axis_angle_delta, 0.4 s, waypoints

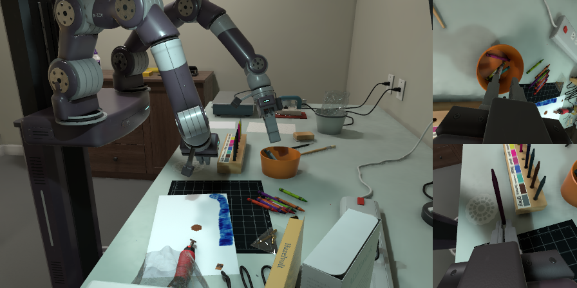R 380 -124 65, 0 71 -70, 100 0 -1, 7. L 577 -33 103, 29 -36 -89, 6 -92 39, 24. Base. Camera 539 -1031 442, -13 93 -34, 99 13 -1

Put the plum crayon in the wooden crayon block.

right position: -0.1 0.0 0.0; rotation: -0.62 -0.77 -0.11 0.1; gripper: 0.6
left position: -7.5 0.8 3.9; rotation: -0.79 0.45 -0.41 10.7; gripper: 2.7
base: 0.0 0.0 0.0
